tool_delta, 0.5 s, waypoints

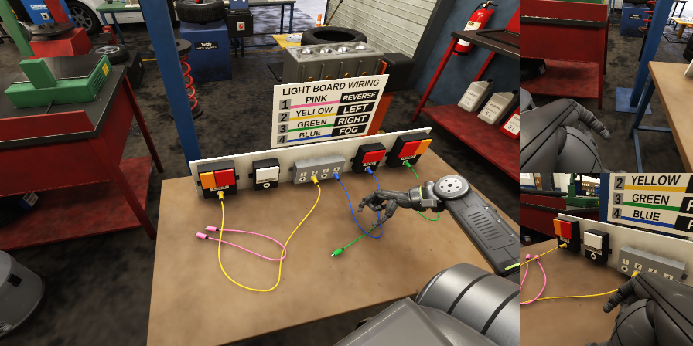R 307 558 393, -53 80 -28, -48 -1 88, 26, tips 13 13 105, 12 66 105, 5 36 62, -8 34 56, -18 33 50. L -471 524 92, 61 76 20, 56 -24 -80, 26, tips 12 -12 104, 13 -66 106, 5 -36 62, -8 -34 55, -18 -33 50. Base. Head -27 45. Camera 694, 0 70 71, 100 0 0

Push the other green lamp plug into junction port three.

R470492580500501501501t500499500m500500499r500500500l500500499 L501500500500500500501t500500500i500499500m500500500r500500500l500500500 B500500500
